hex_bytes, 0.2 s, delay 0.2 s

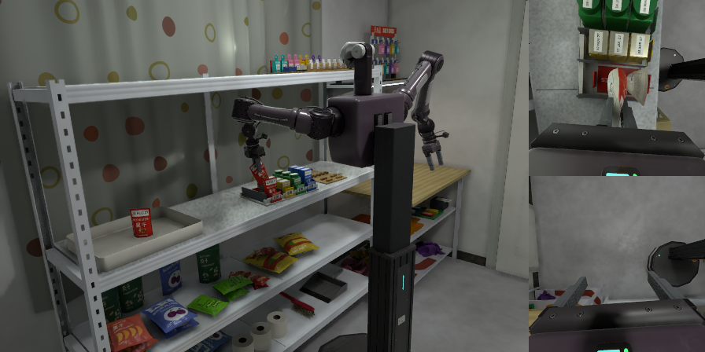R 863 505 1970, 25 95 -18, -68 4 -73, 110. L -54 466 1904, 14 98 12, 64 0 -77, 12. Base. Camera 633, -1 26 97, 100 5 0

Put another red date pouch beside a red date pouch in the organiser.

8037F28097F77FC7FD00080F8047FF800800800E667FE7F87FE
